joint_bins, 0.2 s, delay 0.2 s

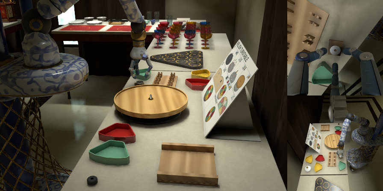R joints -25 50 22 102 -31 34 -110, 408 313 62, 0 0 -100, -100 7 0, 49, tips 0 -33 147, 28 16 146, -28 16 146. Torso joints 577. Base. Camera 682 -1132 574, -16 91 -39, 99 16 -2

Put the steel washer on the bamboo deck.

125 134 125 127 125 123 131 88 128 128 128 128 128 128 128 128 128 128 128 128 128
